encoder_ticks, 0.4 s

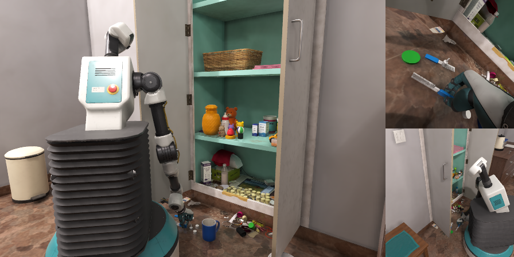R joints 20 10 41 106 12 -68, 285 -323 24, -2 2 -100, 80 -60 -3, 2, tips 15 38 124, 24 54 125, 6 56 125, -10 41 57, -21 40 52. Torso joints 15. Camera -1030 -253 860, 98 -10 -19, -11 -99 -2
2280,2167,2510,3250,2188,1277,2,15,38,124,24,54,125,6,56,125,-10,41,57,-21,40,52,15

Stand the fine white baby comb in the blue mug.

2188,2197,2665,3392,2186,1166,0,17,56,118,22,46,122,5,48,122,-10,44,55,-21,42,51,15
